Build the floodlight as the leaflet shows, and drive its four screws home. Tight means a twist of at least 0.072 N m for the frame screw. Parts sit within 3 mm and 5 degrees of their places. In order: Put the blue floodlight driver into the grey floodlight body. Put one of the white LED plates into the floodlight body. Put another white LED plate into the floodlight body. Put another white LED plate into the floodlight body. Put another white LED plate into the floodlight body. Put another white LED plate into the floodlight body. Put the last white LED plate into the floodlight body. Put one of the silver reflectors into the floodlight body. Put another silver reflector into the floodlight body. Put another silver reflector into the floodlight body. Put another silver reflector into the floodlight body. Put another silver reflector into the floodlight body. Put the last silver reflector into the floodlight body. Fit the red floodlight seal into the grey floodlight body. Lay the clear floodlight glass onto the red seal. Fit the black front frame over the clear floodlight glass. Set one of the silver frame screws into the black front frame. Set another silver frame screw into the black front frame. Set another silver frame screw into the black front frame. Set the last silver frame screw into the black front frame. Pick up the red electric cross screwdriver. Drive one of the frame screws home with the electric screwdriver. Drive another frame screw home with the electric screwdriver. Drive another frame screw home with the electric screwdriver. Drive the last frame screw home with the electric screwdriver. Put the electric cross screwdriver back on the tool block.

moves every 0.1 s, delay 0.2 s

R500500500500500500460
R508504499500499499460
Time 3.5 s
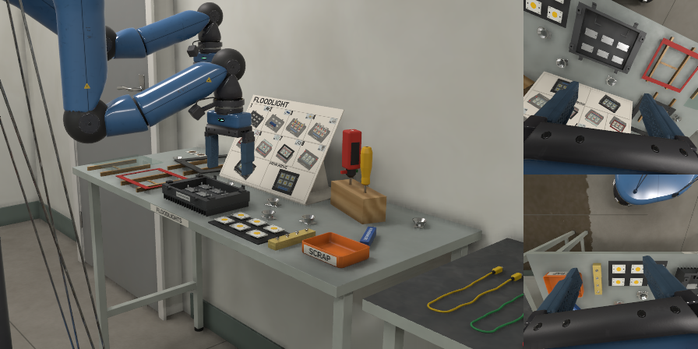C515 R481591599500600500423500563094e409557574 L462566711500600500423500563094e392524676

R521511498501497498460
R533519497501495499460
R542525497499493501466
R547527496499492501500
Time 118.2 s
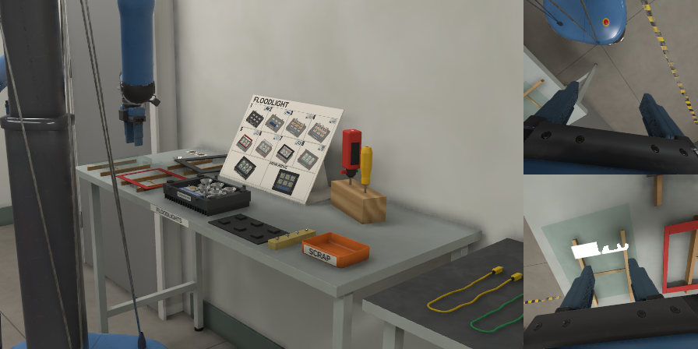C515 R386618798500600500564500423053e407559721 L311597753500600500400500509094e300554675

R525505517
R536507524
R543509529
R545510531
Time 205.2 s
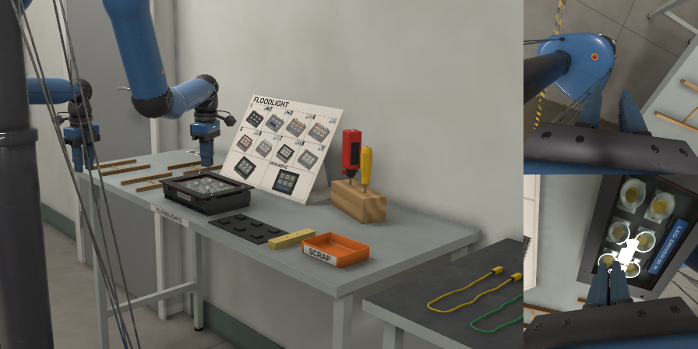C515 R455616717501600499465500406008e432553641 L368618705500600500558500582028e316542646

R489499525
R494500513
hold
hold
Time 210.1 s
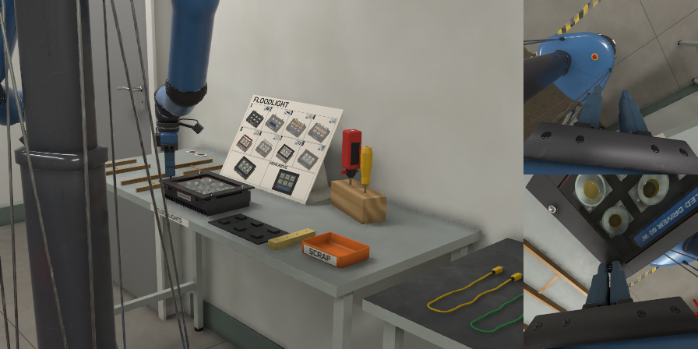C515 R430623709500600500516500401008e453547634 L371618647500600500510500600028e355542571

R500502499
hold
hold
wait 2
R500501499
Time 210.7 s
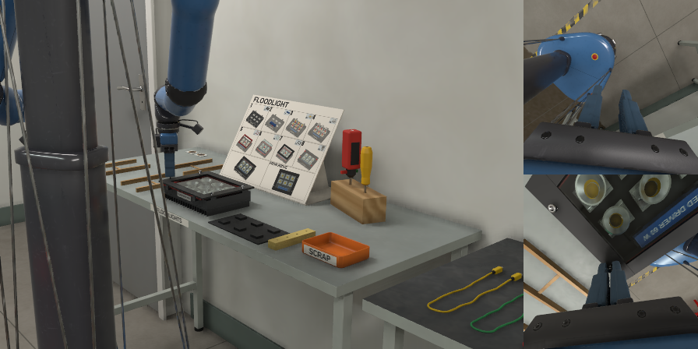C515 R430623709500600501516501401008e453547634 L371618647500600500510500600028e355542571

R501502499
R500502499
hold
R499500500
R500502500
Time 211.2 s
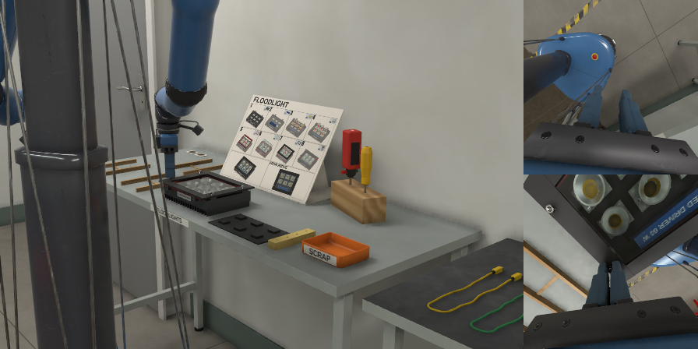C515 R430624709500600500516500401008e453547634 L371618647500600500510500600028e355542571

R500502500
R500502500
R500503500
R500503500
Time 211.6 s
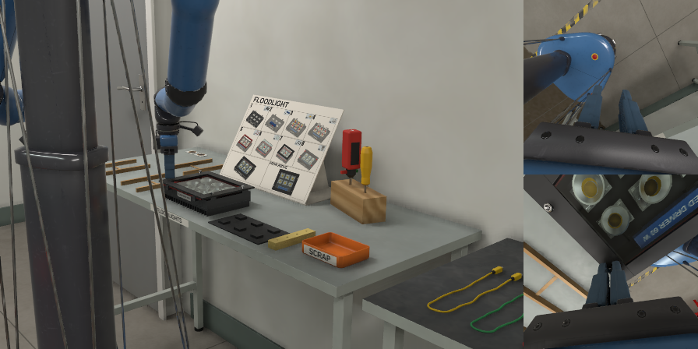C515 R430625708500600500516500401008e453547634 L371618647500600500509500600028e355542571

R500504500
R500504500499500500500
R500503500
R500503499
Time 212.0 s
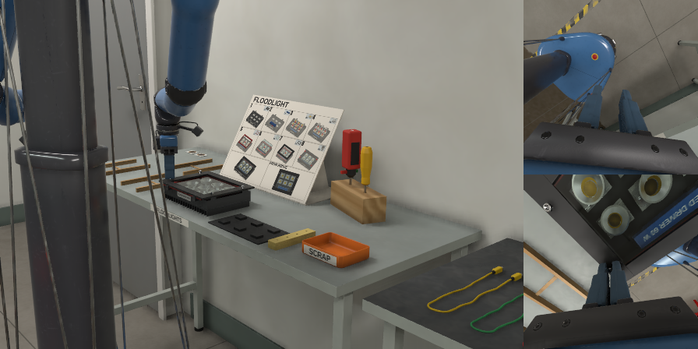C515 R430625708500600500516500401008e453547635 L371618647500600500510500600028e355542571

hold
R501502499
R500500500
hold
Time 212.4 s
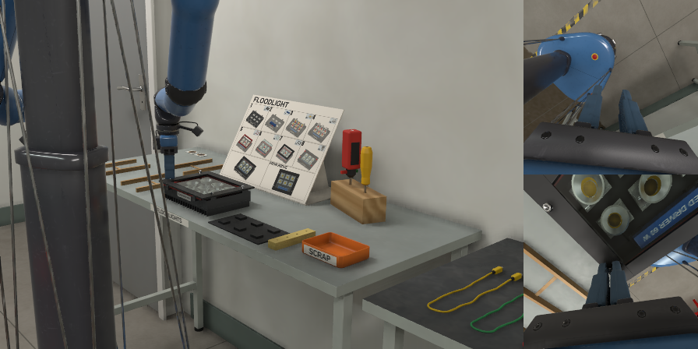C515 R430625708500600500516500401008e453547634 L371618647500600500509500600028e355542571

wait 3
R500499500
R500498501501500500500
R500499501
R500501500501500500510
R500501500501500500508
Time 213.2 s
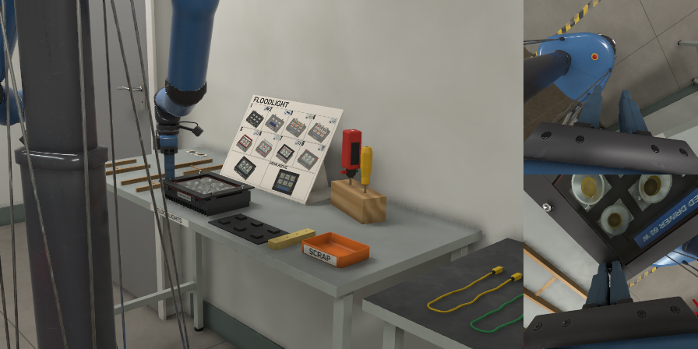C515 R430625708500600500516500401008e453547634 L371618647500600500510500600028e355542571

hold
hold
hold
R500500500
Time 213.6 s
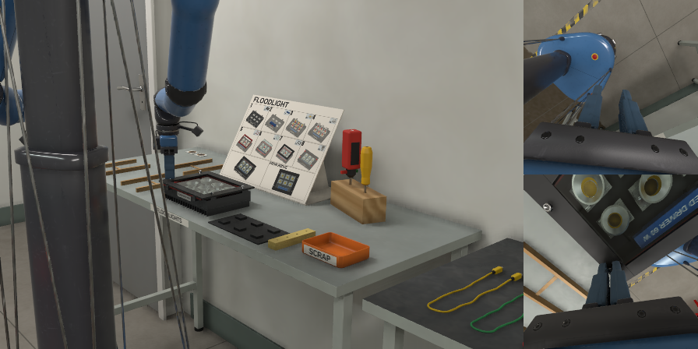C515 R430625708500600501516501401018e453547634 L371618647500600500510500600028e355542571

hold
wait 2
R500496500
R502491500
R510485498500504500500
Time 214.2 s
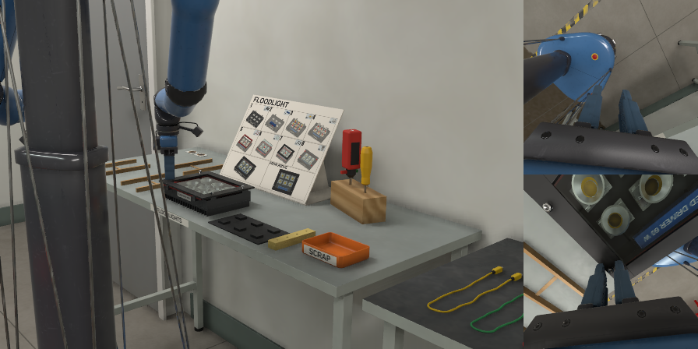C515 R430625708500600501516501401016e453547634 L371618647500600500510500600028e355542571

R521481495500508500540
R537481492500512500540
R550481490501516501540
R555482490501518501540
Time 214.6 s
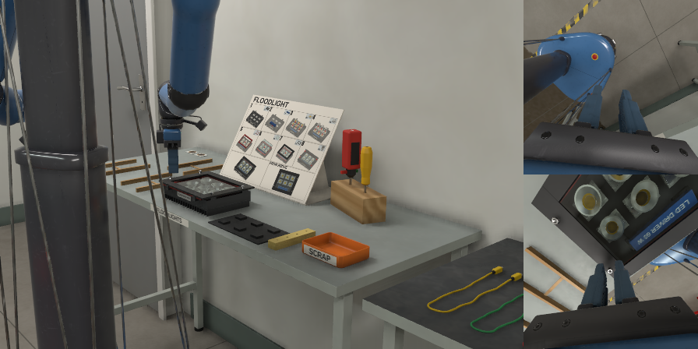C515 R437618707500600501508501400016e458551628 L370618647500600500510500600028e355542571

R555482489501518500526
R555482489501518500500
R555482490500518500500
R556481490500518500500
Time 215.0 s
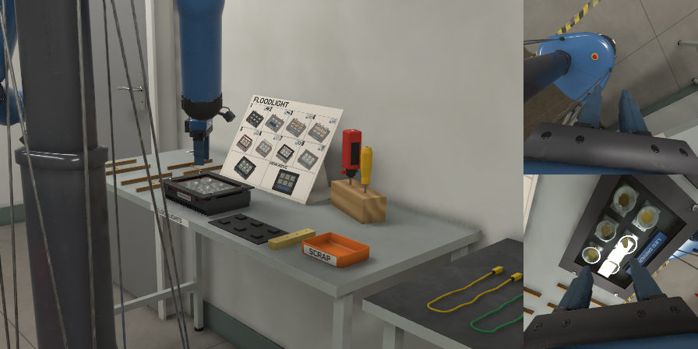C515 R464608702499600504478503402062e467555620 L371618647500600500509500600028e355542571

R556482489501518499500
R556482489501518499500
R556481490501518500500
R556481490501518500500
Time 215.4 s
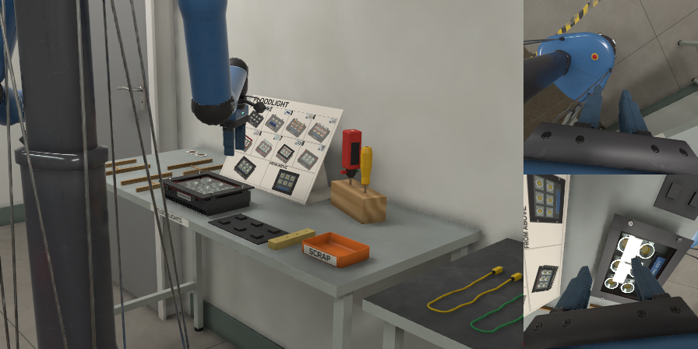C515 R485601698500600505455504411062e473556617 L371618647500600500510500600028e355542571

R556481490501518499500
R555481490501518499500
R555482489501517499500
R555481489501517499500
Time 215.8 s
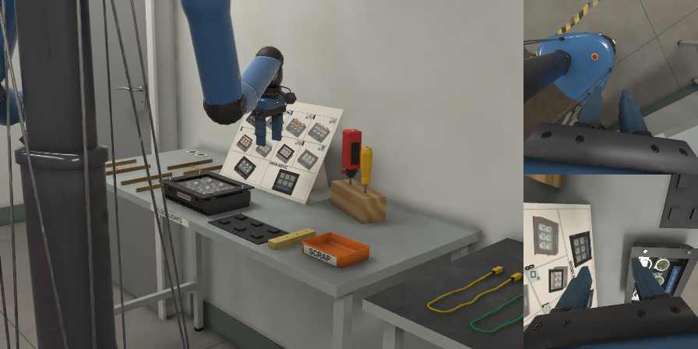C515 R510593694501600507432506427062e481555618 L371618647500600500510500600028e355542571

R555481489500518499500
R555481490500518499500
R555482490501518499500
R552483490501517499500
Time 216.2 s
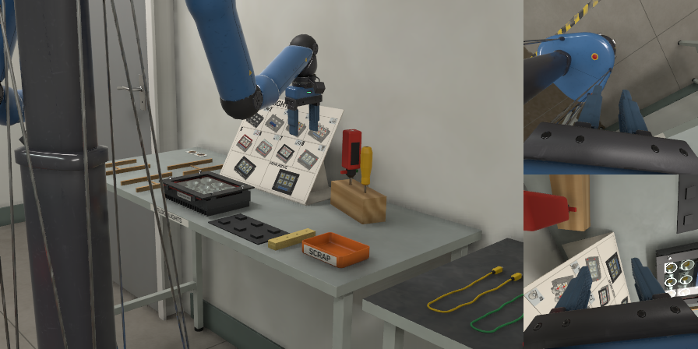C515 R538583688504600508413507450062e492551622 L371618647500600500510500600028e355542571

R547483490501515499500
R537486492501510499500
R525491495500506499500
R513495498
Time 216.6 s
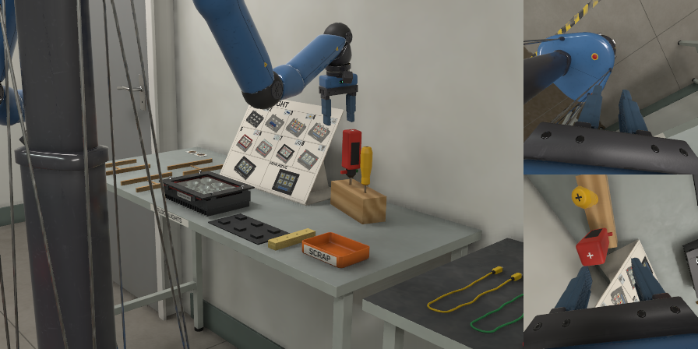C515 R557577685506599508405508470062e503545625 L371618647500600500510500600028e355542571

R503498499500501499500
hold
hold
hold
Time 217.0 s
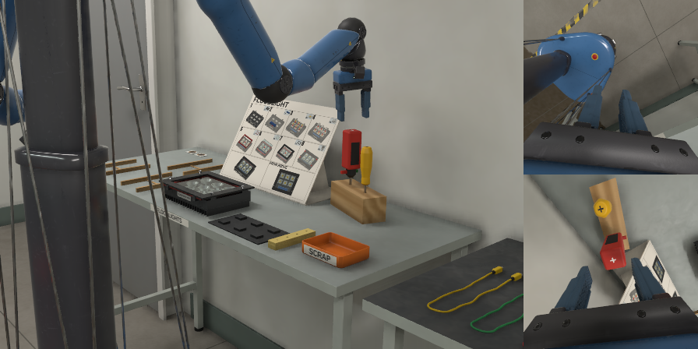C515 R562575683507599508404509473062e504544625 L371618647500600500510500600028e355542571

R500496500e500495500 L500495500e500496500
R500490500e500489500 L500489500e500489500
R500487500e500487500 L500488500e500487500
R500491500e500491500 L500492500e500491500
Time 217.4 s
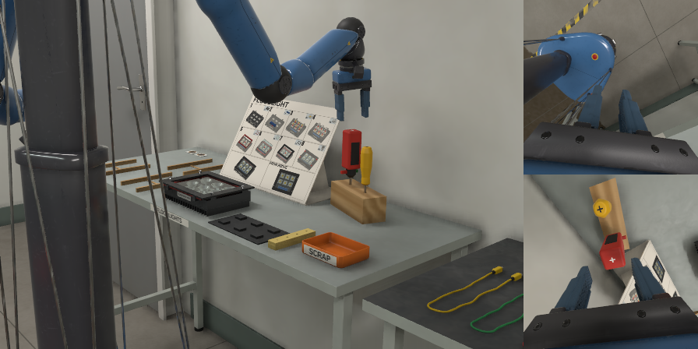C515 R562573684507599508404509473062e504542625 L371616647500600500510500600028e355540571

hold
hold
L500500500
hold
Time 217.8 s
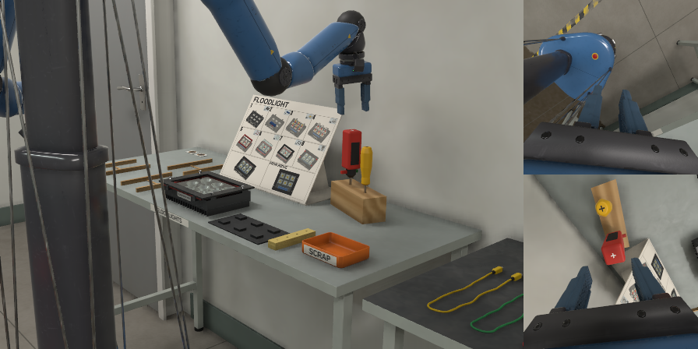C515 R561571684507599508404509473062e504540625 L371614648500600500510500600028e355538571

hold
R499509499497500502500
R498518499495500505500
R499520499495500505500
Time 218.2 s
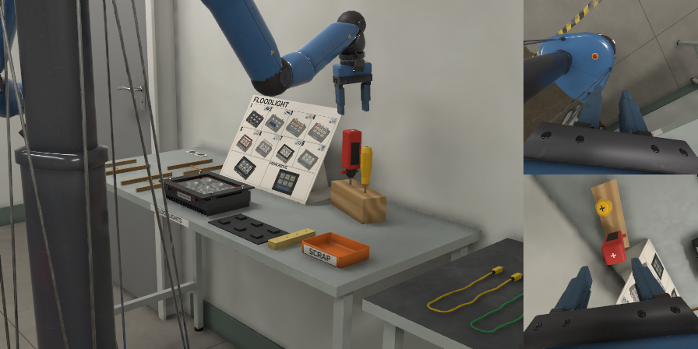C515 R561572683506600506404508473062e505539626 L371614647500600500510500600028e355538571

R500517499496500504500
R499512499
R499506500
R499502500
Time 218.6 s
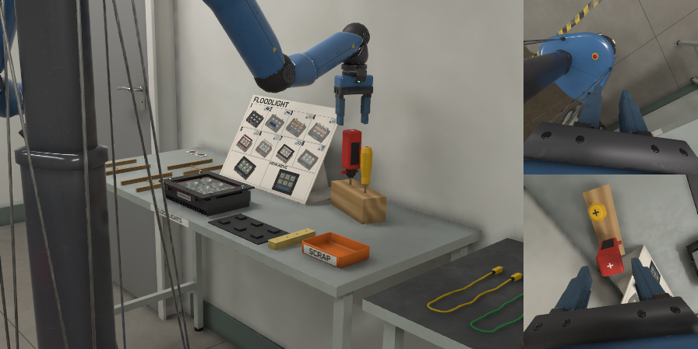C515 R561580683500600500404500473062e506538627 L371614648500600500510500600028e355538571

R500500500
hold
hold
hold
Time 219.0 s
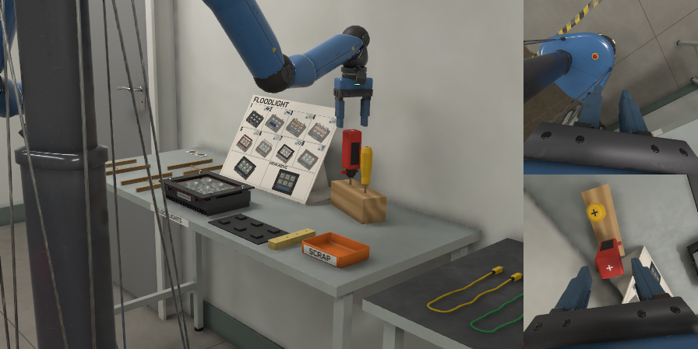C515 R561581683500600500404500473062e506538627 L371614647500600500510500600028e355538571

hold
hold
R500500499
hold
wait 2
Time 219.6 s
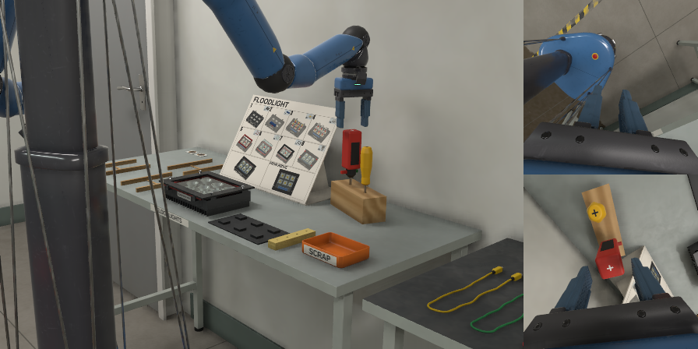C515 R561581683500600500404500473062e506538627 L371614647500600500510500600028e355538571

R501515502499495500500
R501531503499491500500
R500539502500494500500
R500540500
R500534500
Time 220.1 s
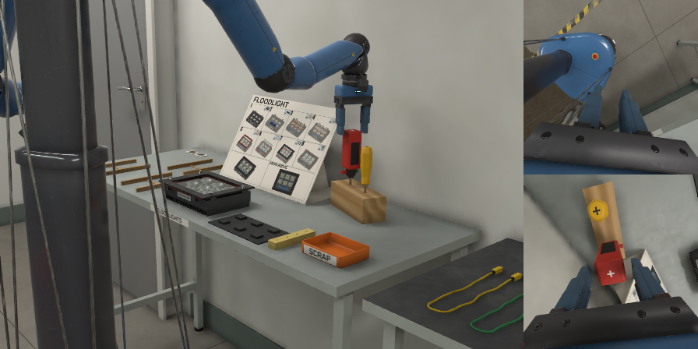C515 R561590684500600499406500465062e506538627 L371614647500600500510500600028e355538571

R500525500
R500513500
hold
hold
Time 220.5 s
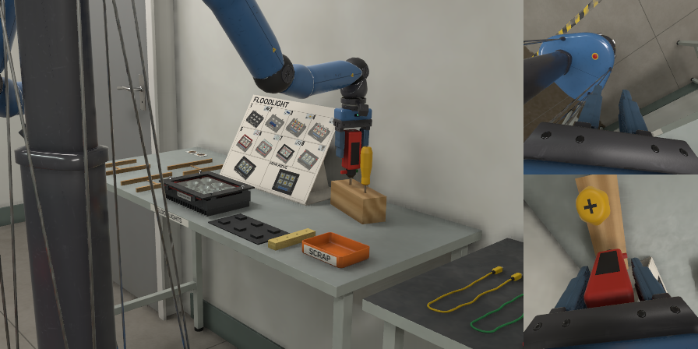C515 R561604684500600499406500465062e506538627 L371614647500600500510500600028e355538571

R500499499500500500460
R500500499500500500460
R500500500500500500460
hold
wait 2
